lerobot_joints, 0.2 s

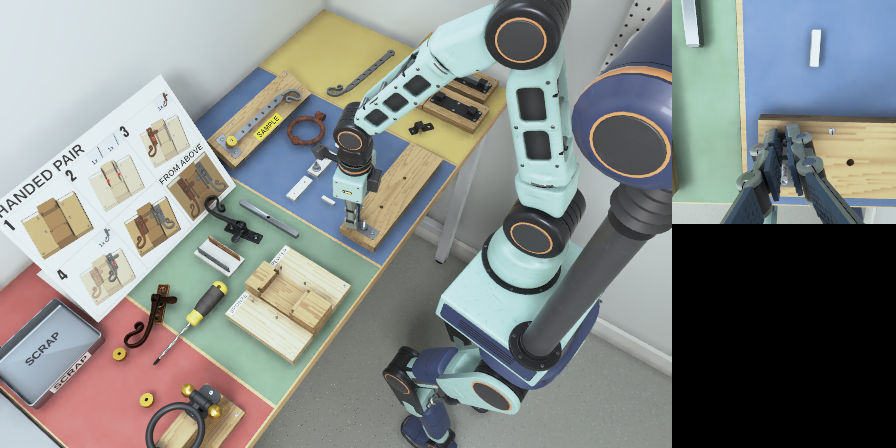R joints -7 16 12 131 -5 34 -1, 362 104 42, -1 0 -100, 40 -92 0, 8. Torso joints 363. Base. Camera -68 633 1045, 37 -41 -83, -74 -67 -1
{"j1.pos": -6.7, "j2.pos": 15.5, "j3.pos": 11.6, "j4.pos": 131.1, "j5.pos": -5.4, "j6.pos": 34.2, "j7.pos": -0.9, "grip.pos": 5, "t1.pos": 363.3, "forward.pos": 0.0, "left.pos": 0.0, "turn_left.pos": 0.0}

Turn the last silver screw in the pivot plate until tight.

{"j1.pos": -11.6, "j2.pos": 15.4, "j3.pos": 5.6, "j4.pos": 131.4, "j5.pos": -2.3, "j6.pos": 33.6, "j7.pos": 24.1, "grip.pos": 0, "t1.pos": 363.0, "forward.pos": 0.0, "left.pos": 0.2, "turn_left.pos": 0.0}
